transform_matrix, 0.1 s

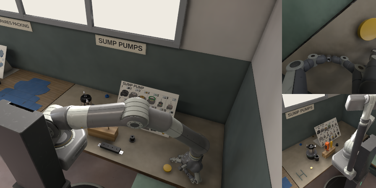R 307 -628 5, 1 0 -100, 63 78 0, 14, tips 0 -20 158, 30 125 157, 0 17 161, -30 121 161. Base. Camera -397 -571 1029, 76 28 -59, 37 -93 4
matrix: -0.776 0.630 0.006 0.307 0.630 0.776 -0.001 -0.628 -0.006 0.003 -1.000 0.005; gripper: 0.014; thumb: 0.000 -0.020 0.158; index: 0.030 0.125 0.157; middle: 0.000 0.017 0.161; ring: -0.030 0.121 0.161
base: 0.000 0.000 0.000

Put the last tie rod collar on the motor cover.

matrix: -0.776 0.630 0.006 0.307 0.630 0.776 -0.001 -0.628 -0.005 0.003 -1.000 0.005; gripper: 0.000; thumb: 0.000 -0.020 0.157; middle: 0.000 0.015 0.160; ring: -0.030 0.124 0.157
